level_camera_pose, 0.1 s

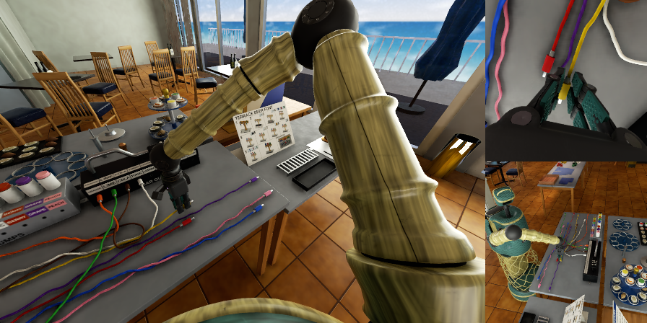R -231 547 425, -1 100 1, -69 -1 72, 16. Base. Camera 1428, 0 62 78, 100 0 0
R442637356499600501431499572016 B500500500

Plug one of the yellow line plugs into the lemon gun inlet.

R440632358499600500420499560000
